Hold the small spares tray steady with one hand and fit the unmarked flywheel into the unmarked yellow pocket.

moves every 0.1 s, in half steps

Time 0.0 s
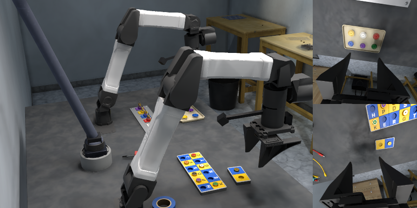C523 R566635464501600501476499597075 L529635607501600499474501597075

R500500500500500500460 L500500500500500500460
R501502502500502500460 L502502489497498499460
R502504506500504500463 L506504470494498496460
R502508512500508500500 L512508440486494492460
R505512519500514500500 L524508408481490488473
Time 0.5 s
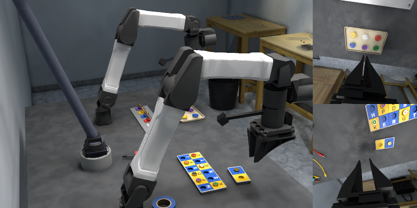C523 R566635464500600501476499597025 L529636603501600497475503597000

R508518527500520500500 L536510378472486483500
R510522533500524500500 L547512357467482480500
R511524534499528498500 L552514342464478477500
R509526537499530498500 L555514332461476476500
R508528538499530498500 L556512330461474476500
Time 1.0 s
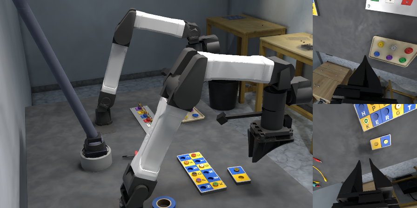C523 R566639470500600501488499599025 L533639578509598481470521593000

R506530540499530498500 L561510330461474474500
R505530541499530498500 L563510331461474474500
R501530542499532498500 L565510335461474474500
R498532541499532498500 L567510336461476474500
R496534540499532498500 L569510336461476476500
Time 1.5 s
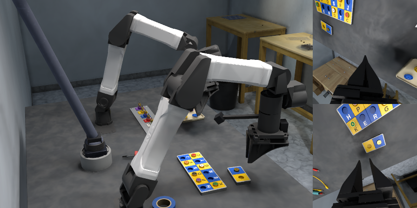C523 R565644477499600500503500600025 L539644549521591464465541584000

R492536541499532498500 L571512335461478476500
R489536540499532496500 L570518333462478478500
R487536541499532496500 L567520335462478478500
R487532541500532496500 L565520335464478477500
R490528538500530494500 L563518349466478478500
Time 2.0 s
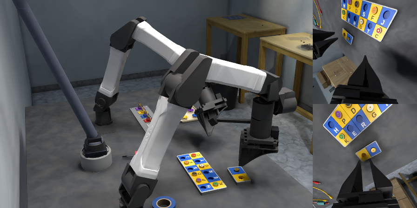C523 R561650484497600499518501598025 L546650520532581451463559572000

R493522533502526493500 L561514371472480481500
R495518527502522493500 L556512403477482483500
R498512522502518493500 L548508429480484486500
R500508517500514496500 L541504451
R502506512500512496500 L534502466488490490500
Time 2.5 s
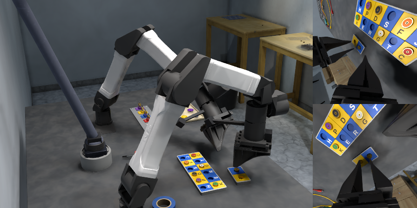C523 R559654488499600500528500596025 L552654504540573444463568563000

R503502508 L528500477
L520500486
L515500490
L512500493
R503500503
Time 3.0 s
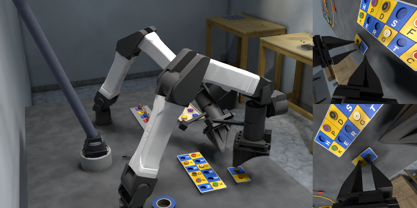C523 R559654488499600500530500595025 L554654502543570443463571560000

hold
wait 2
L508500497
R506502504 L510506492500496500500
R509506507 L512512485501494504500
R512512510499500496500 L517520477504490505500
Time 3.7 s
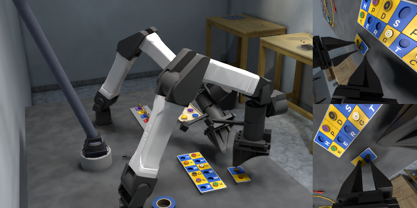C523 R559654489499600500530500595025 L555655500543570443463571560000

R516518513497498497500 L521528471505488509500
R515520512 L518534474506488511500
R514520510 L514536480506488511500
R510518505 L508532488
R507514502 L508524493502492506500
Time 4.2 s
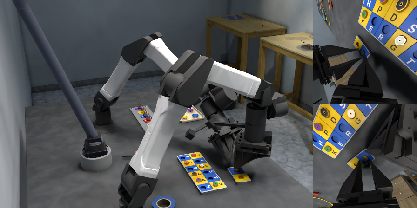C523 R561657491499600499529501596025 L558659495543573446458569560000

R504512500 L509518497501494502500
L508512497
hold
R504506500 L508502497
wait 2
R506510498 L509504495
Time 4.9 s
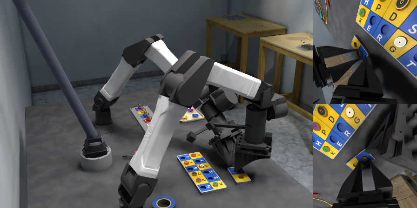C523 R561658491500600500529500596025 L558661495543573447457568560000

R509516497 L511506494
R509524497 L509510495
R508526497 L508514497
R506522498 L501524504503498501500
R504516500 L495534510506496504500
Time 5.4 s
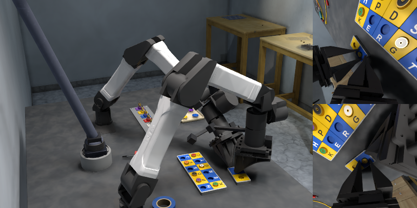C523 R561661490499600499529501596025 L559663495543573447457568560000

L490542514509496507500
R506510500499500498475 L484550519512496510500
L480554522516496513500
L477556525
L476554528518498515500
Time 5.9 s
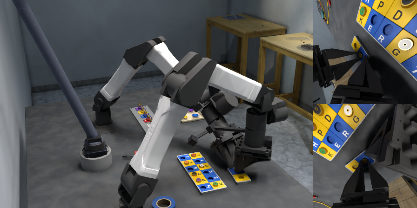C523 R561661490499600499529501596015 L559664494544572446457570558000

hold
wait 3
R503492501
R501478502
R503470497
R501466487
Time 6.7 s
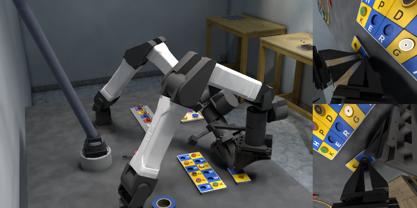C523 R561659490500600499529501596015 L560664494544572446457570558000

R498472471
R492482456496500501500
R491492448
R495502451497494503500
R501506463498494501500
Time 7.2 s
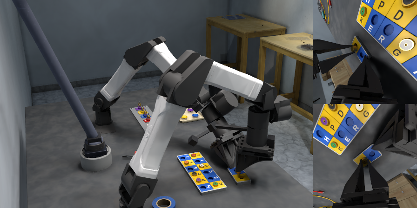C523 R561657484499600498531502595015 L560664494544572446457570558000

R509508478499494498500
R511506490
R511504496
hold
hold
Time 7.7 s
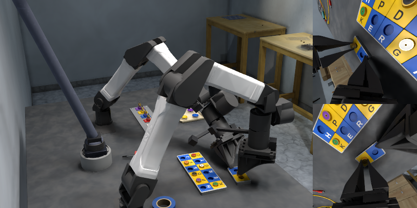C523 R562658482499600499529501596015 L560664494544572446457570558000

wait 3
R510504498500500496500
R514504497
R516506496
R512506498
R508510497499500498500
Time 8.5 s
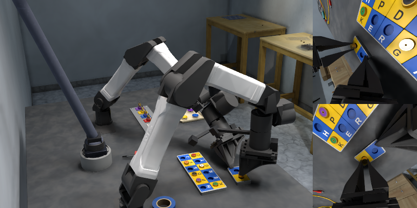C523 R563658481501600499530501595015 L560664494544572446457570557000

R506512498
R503514497498500501500
R503514497
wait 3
R499506492497500503500
R498506488498502505500
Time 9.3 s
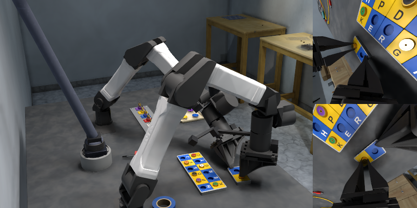C523 R563659481500600498529502596015 L560664494544572446457570557000

R494506485496502506500
R494504483
R494506483493500505500
hold
R495508491
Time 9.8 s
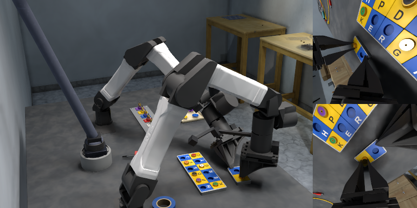C523 R563660481498600500531501595015 L560664494544571446457570557000

R496512495494498502500
R497514497
R499516498
R500514496
R500512496
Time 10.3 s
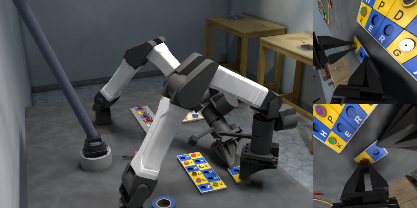C523 R563661481498600499531502595015 L560664494544571446457570557000

hold
hold
R500500500500500500500
hold
hold
hold
R500500500
hold
hold
hold
R500500500
hold
hold
hold
R500500500500500500510
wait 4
R500494500496500501500
R499486496 L474550529
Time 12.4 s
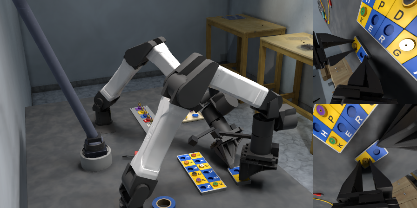C523 R562661481498600499531502595025 L560664494544571446457570557000

R499478492 L487524518514498510500
R498470484 L501494504508500504500
R499456475 L502480506505500502500
R501442468 L495470510
R503434452 L482460521502500499500
